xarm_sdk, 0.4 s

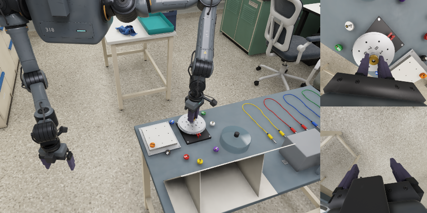R 463 -2 857, 0 0 -100, 0 -100 0, 94. L 173 563 897, 0 0 -100, 81 -59 0, 27. Base. Camera 1034 444 1717, -75 -4 -66, -6 100 1
right.set_servo_cartesian([463.0, -1.6, 856.8, -180.0, 0.0, 0.0])
right.set_gripper_position(850)
left.set_servo_cartesian([172.8, 562.8, 897.2, 179.9, -0.3, 53.8])
left.set_gripper_position(243)
base.move(0.0, 0.0, 0.0)

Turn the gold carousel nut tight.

right.set_servo_cartesian([463.2, -2.1, 856.9, -180.0, 0.0, 0.0])
left.set_servo_cartesian([172.9, 562.8, 897.2, 180.2, -0.3, 3.5])
left.set_gripper_position(1)
base.move(-0.1, 0.0, 0.0)
